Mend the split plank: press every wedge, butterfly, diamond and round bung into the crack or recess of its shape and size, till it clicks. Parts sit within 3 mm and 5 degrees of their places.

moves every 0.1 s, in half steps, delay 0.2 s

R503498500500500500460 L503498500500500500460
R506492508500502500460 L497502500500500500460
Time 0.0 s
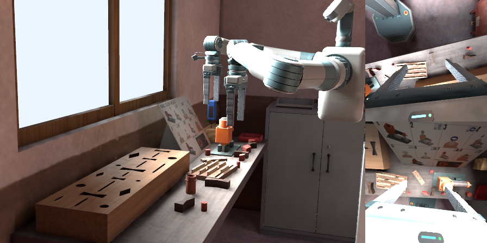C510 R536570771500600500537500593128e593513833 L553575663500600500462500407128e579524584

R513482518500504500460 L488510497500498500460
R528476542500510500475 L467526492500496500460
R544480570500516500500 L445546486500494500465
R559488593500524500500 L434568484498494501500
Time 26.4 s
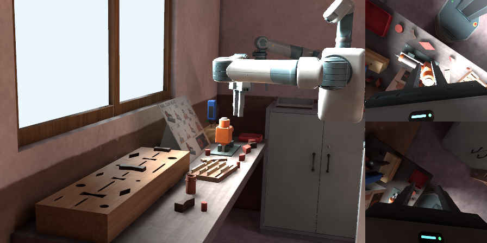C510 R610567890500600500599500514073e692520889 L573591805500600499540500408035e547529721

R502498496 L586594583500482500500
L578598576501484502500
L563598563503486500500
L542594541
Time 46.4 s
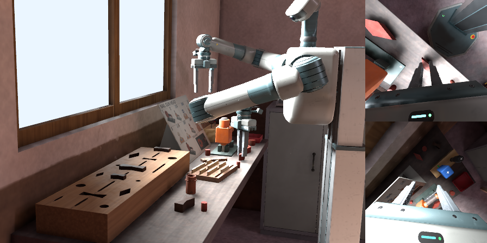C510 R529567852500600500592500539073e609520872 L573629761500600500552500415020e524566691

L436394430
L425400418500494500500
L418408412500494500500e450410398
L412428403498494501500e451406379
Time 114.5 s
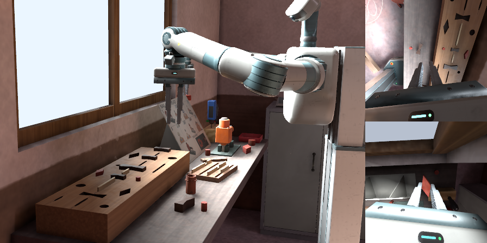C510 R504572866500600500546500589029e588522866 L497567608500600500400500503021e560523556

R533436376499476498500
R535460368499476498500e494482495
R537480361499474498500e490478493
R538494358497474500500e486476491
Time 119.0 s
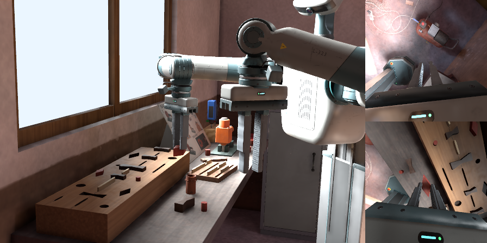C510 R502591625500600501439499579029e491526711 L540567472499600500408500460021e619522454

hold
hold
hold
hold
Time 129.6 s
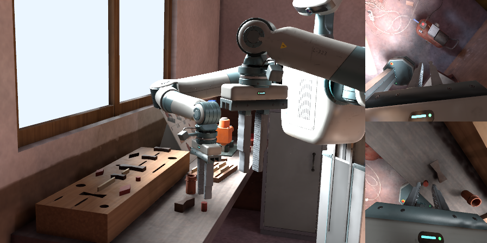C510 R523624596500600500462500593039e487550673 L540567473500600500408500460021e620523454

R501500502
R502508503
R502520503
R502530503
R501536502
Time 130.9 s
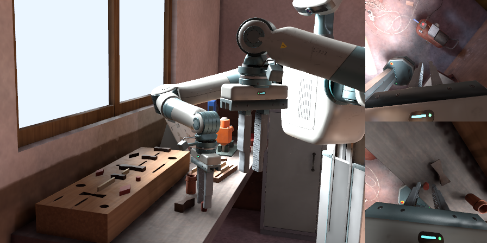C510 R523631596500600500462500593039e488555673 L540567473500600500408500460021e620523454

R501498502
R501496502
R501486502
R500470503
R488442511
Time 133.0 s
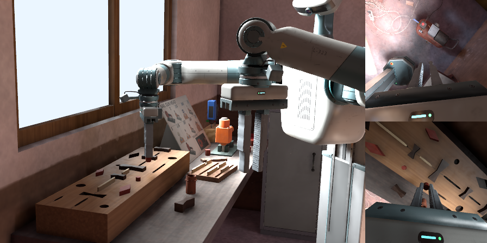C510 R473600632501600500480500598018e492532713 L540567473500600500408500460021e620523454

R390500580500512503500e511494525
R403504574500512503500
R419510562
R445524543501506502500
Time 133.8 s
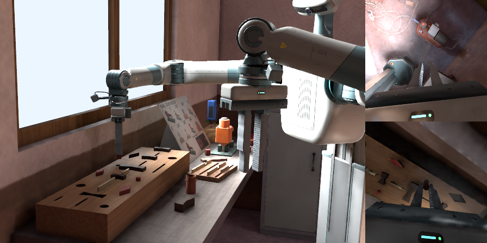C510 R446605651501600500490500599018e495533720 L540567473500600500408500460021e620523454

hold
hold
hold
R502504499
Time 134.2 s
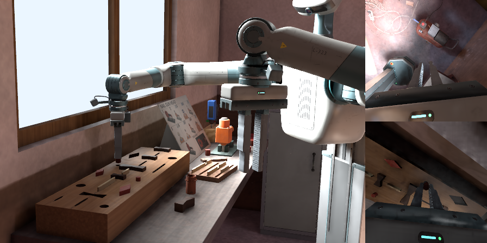C510 R445608651500600500490500599018e495534720 L540567473500600500408500460021e620523454

R503510498
R503516498
R503522500
R503524500498500501500
R501526502
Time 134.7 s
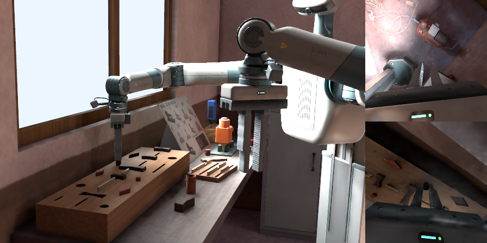C510 R445610651500600500490500599018e495535720 L540567473500600500408500460021e620523454

R501520502
R501518502500500500510
R501514502500500500507
hold
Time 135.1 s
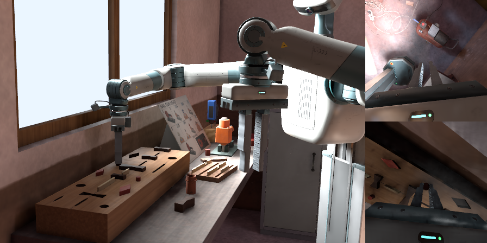C510 R446612651500600500490500599018e495537720 L540567473500600500408500460021e620523454

hold
R504492502
R504476502
R501460502
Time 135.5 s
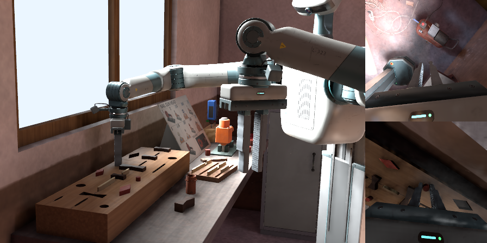C510 R445614651500600500490500599025e495538720 L540567473500600500408500460021e620523454

R500460503
R500468503
R501482502
hold
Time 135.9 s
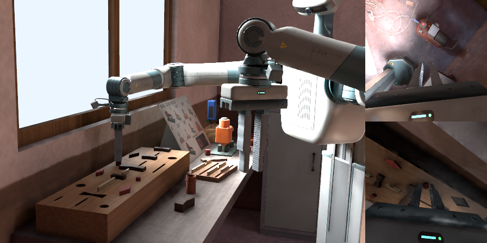C510 R445609651500600500490500599025e495536720 L540567473500600500408500460021e620523454

hold
R503498500500500500475
hold
hold
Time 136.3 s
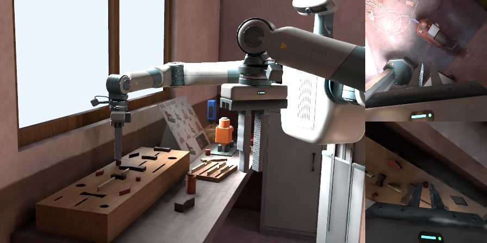C510 R445608651500600500490500599025e495535720 L540567473500600500408500460021e620523454

hold
R501502502
R501512502
R501524502
R501532502
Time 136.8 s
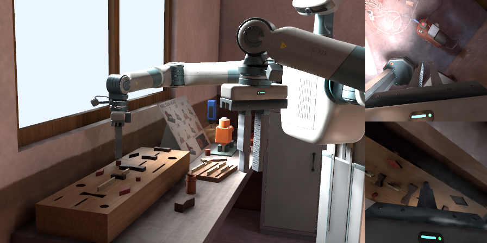C510 R446608651500600500490500599000e495535720 L540567473500600500408500460021e620523454

R501534502
R501536502
R500542503
R501546504
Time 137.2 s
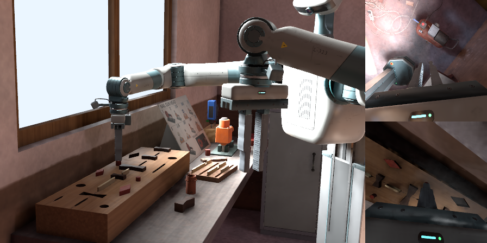C510 R446610651499600500490500600000e495536720 L540567473499600500408500460021e620522454

hold
R502524503
R502510503
R502506503
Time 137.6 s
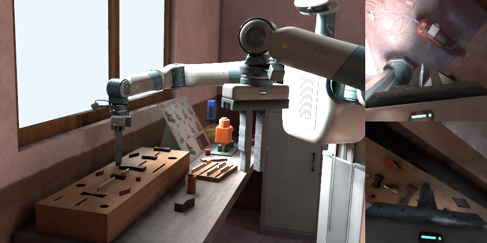C510 R445611651499600500490500600000e495537720 L540567473499600500408499460021e619523454

hold
hold
hold
hold
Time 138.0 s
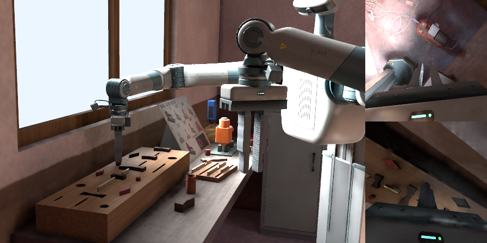C510 R445611651500600500490500600000e495537720 L540567473500600500408500460021e619523454

hold
R501492502
R502476503
R512446509
R525416517500500500540e507460520
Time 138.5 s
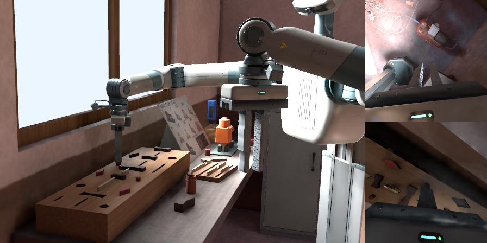C510 R445611651500600500490500600000e495537720 L540567473500600500408500460021e620523454

R543396525500500500540e516448538
R557388530500500500540
R551388529500500500510
R541386522
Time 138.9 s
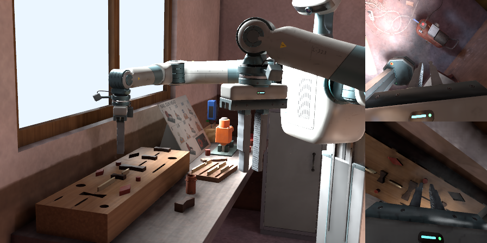C510 R448601653500600500490500599037e497531723 L540567473500600500408500460021e620522454

R525386514
R513384508
R506386505
R504392502
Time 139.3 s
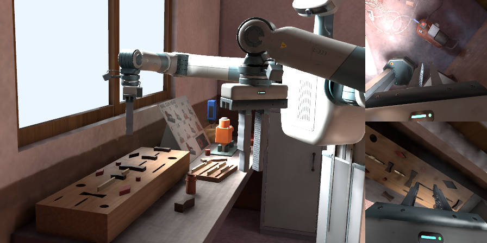C510 R455583656499600500490500599047e500524729 L540567473500600500408500460021e620523454

R504414502
R503438500500500500500
R501464502
hold
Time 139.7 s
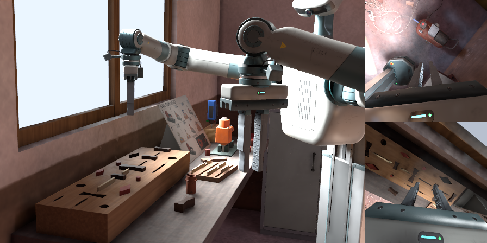C510 R456566657499600500490500600047e500517728 L540567473500600500408500460021e620523454

R501494502
hold
hold
B499497497
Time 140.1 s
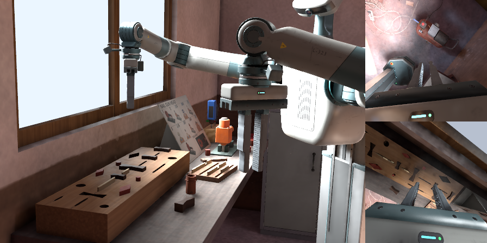C510 R456562657499600500490500599047e500515727 L540567473500600500408500460021e620523454

B496487487
B491474473
B485461459
B481451449
B478444442
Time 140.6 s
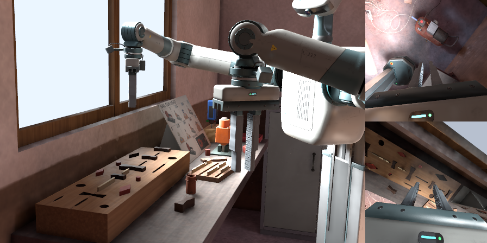C510 R457561666499600501494499600047e504515737 L534568480500600501407500463021e613523460

B477442439
B477444440
B480450446
B484458455
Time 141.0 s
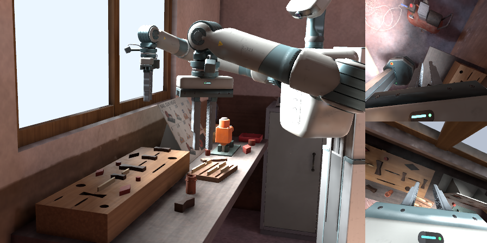C510 R469562720500600500510500599047e527515780 L514567524500600500402500479021e589523488

B488469466
B493482480
B498491490
B501488487
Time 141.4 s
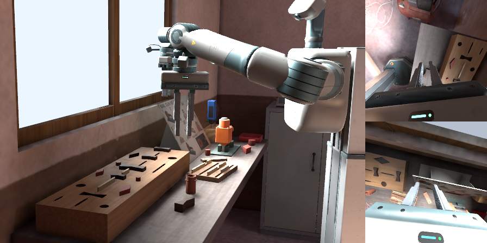C510 R485562761499600499523501597047e550515812 L504566560500600499400500493021e573523514

B501475474
B499460460
B498447449
B498439441
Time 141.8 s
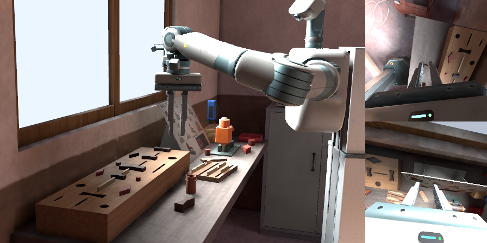C510 R490561770500600501528499596047e557515822 L498568569500600501400500497021e566523524

B498437438
B498439439
B498445444
B499455453
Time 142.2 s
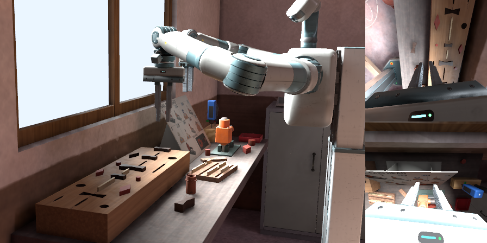C510 R511562822499600500544500590047e586515857 L487566621500600500401500514021e544523561

B499467465
B500481480
hold
hold
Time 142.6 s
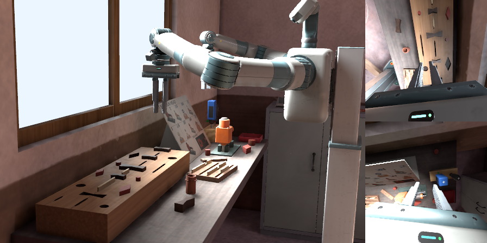C510 R535562857499600500556501583047e614515882 L483566662500600499404500528021e532523595

hold
hold
hold
hold
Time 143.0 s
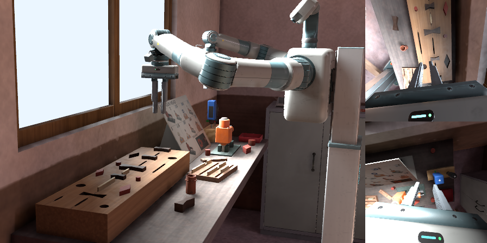C510 R536561857500600501556500583047e615515884 L482567663500600500404500529021e531523598

hold
hold
hold
R495506506
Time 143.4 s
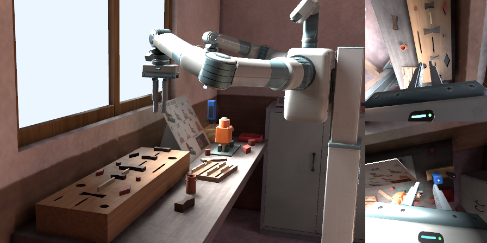C510 R537562859499600500557500582047e616515884 L482567665500600500404500529021e531523598

R485516516
R465536533501500502500
R444554549
R431570561502500503500
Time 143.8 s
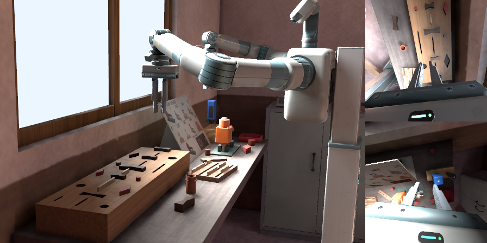C510 R536563859499600500557500582047e615515884 L482567664500600500404500529021e531523598

R422580567502498503500
R420584571504498505500
R419588572504498505500
R420590571
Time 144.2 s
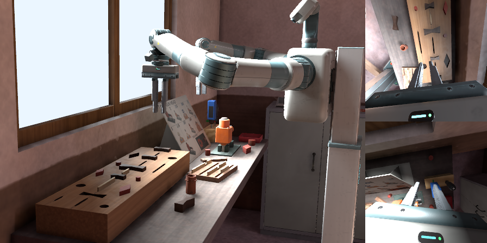C510 R526573868499600501557500582047e609520882 L482567664500600500404500529021e531523598

R422592567504498505500
R434596558
R449600545
R470602530
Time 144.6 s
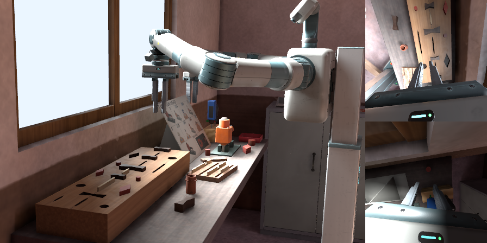C510 R513587879498600501556500583047e600526877 L482567664500600500404500529021e531523598

R485602516502500503500
R495602506
R500600503
R503592500
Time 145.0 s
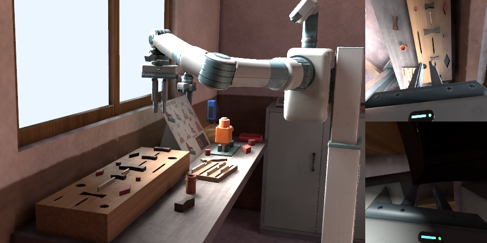C510 R506603885497600502555500583047e593534873 L482567664500600500404500529021e531523598

R503580500
R502558499
R502538499501500502500
hold
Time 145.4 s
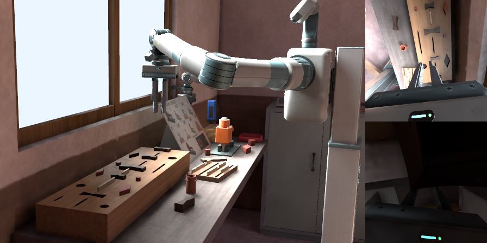C510 R506619886496600503555500583047e593541872 L482567664500600500404500529021e531523598

hold
hold
hold
hold
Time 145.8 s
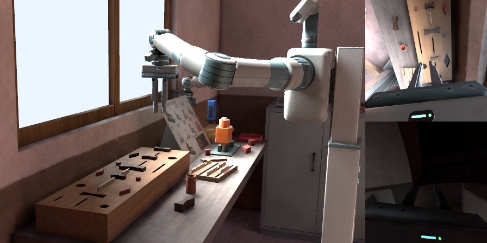C510 R505624885496600503555500583047e593544872 L482567664500600500404500529021e531523598

R503508500
R504518502
R504530502
R504536502
R503534500
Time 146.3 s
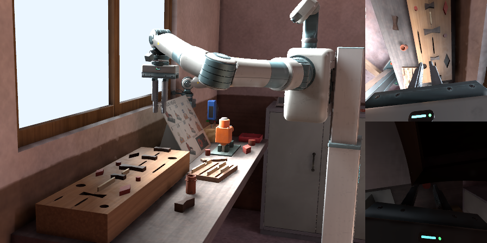C510 R506625886496600503555500583047e593545872 L482567664500600500404500529021e531523598

R503526500
hold
R503506500
hold
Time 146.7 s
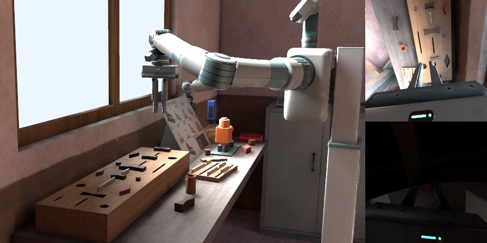C510 R506631886496600503555500583047e592547871 L482567664500600500404500529021e531523598

R503500500500502500460
R503498500500502500460
R503498500500500500460
R503498500500500500490
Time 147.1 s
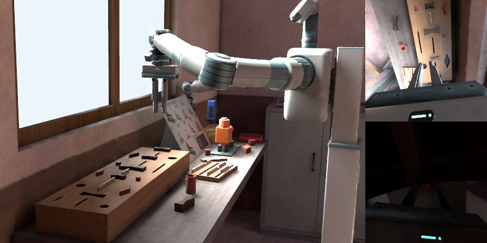C510 R506631886496600503556500583033e592548871 L482567664500600500404500529021e531523598

R503496500500500500490
R503482500500500500490
R502464499
R502432499
R502404499
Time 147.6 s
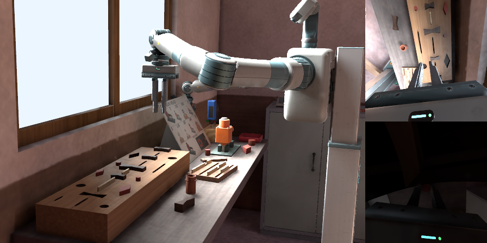C510 R506631886496600503556500583029e592548871 L482567664500600500404500529021e531523598

R503382498
R506374495
R517372485
R530374470e525434521
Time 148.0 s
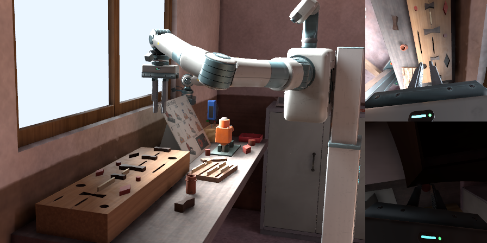C510 R506618886495600503556500583029e593541873 L482567664500600500404500529021e531523598

R548378450
R564384435
R573388424499502498500
R576390422
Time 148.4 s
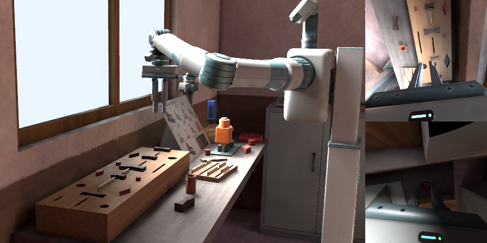C510 R509598882495600504556500583029e598531876 L482567664500600500404500529021e531524598

R568388428
R560382436
R541380455
R525382474
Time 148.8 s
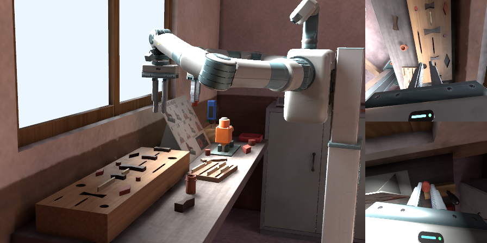C510 R520580870495600504556499583029e607523881 L482567664500600500404500529021e531524598

R512402489
R505426496
R504456499
R503478500
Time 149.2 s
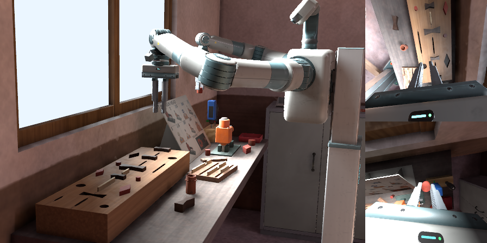C510 R525562864496600503556500583029e608515881 L482567664500600500404500529021e530524598

hold
hold
hold
hold
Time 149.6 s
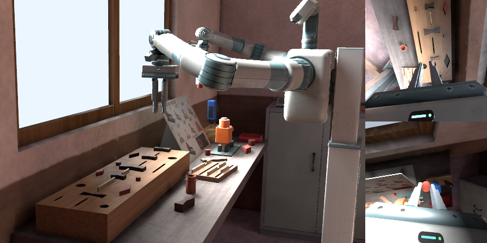C510 R525557864496600503556500583029e608513880 L482567664500600500404500529021e530524598

hold
hold
R504498499
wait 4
B500506503
B499516509
B498528517
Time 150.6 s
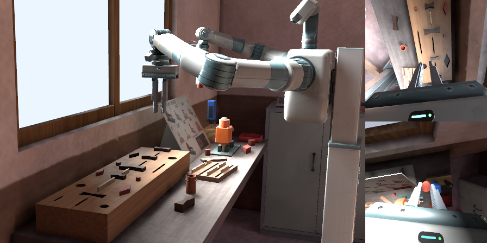C510 R525557864496600503556500583029e608513880 L482567664500600500404500529021e531524598

B496539523
R499494488 B495549529
B494557534
B494562538
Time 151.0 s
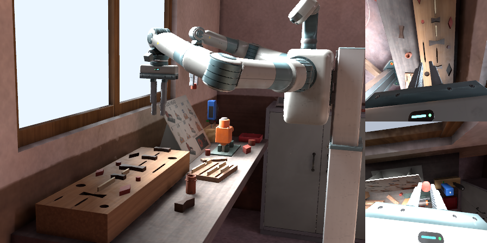C510 R514557846496600503552500585029e598513869 L482567644500600500403500524021e533524583

B494566540
B493568541
B493567541
B493565540
